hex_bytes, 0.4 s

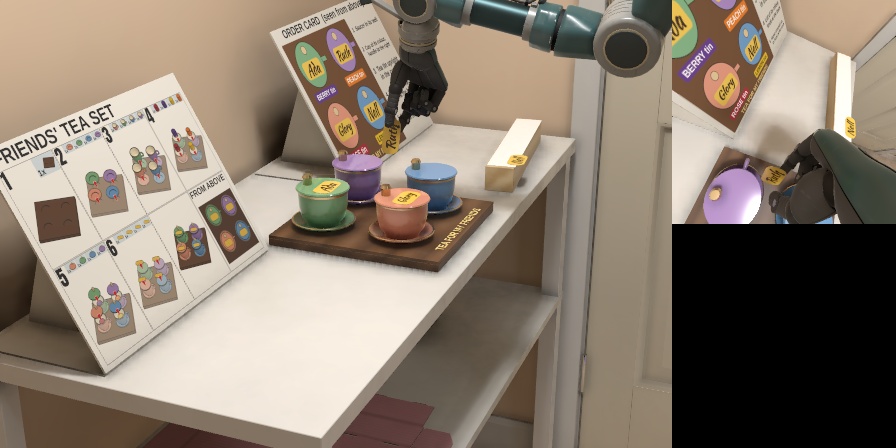R 89 506 1755, -38 90 -22, 49 40 77, 10, tips 15 30 124, 14 69 126, 6 43 73, -10 40 66, -21 39 59. Base. Camera 1433, -1 36 93, 100 2 0

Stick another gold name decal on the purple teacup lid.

8DD5DD95179081C809E608008008008047EA7F1800800800800800800800800800800800800
